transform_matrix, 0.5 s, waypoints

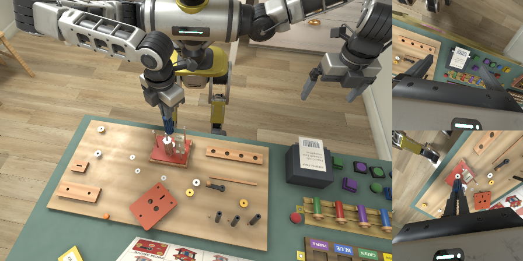R 377 -49 222, 0 0 -100, 65 76 0, 7. L 329 379 271, 0 0 -100, 0 100 0, 110. Base. Camera 758 60 742, -53 -4 -84, -7 100 0
right matrix: -0.764 0.645 0.002 0.377 0.645 0.764 -0.004 -0.049 -0.004 -0.002 -1.000 0.222; gripper: 0.007
left matrix: -1.000 -0.001 0.000 0.329 -0.001 1.000 0.000 0.379 0.000 0.000 -1.000 0.271; gripper: 0.110
base: 0.000 0.000 0.000

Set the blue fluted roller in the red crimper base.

right matrix: -0.765 0.644 0.002 0.376 0.644 0.765 -0.002 -0.050 -0.003 0.000 -1.000 0.157; gripper: 0.000
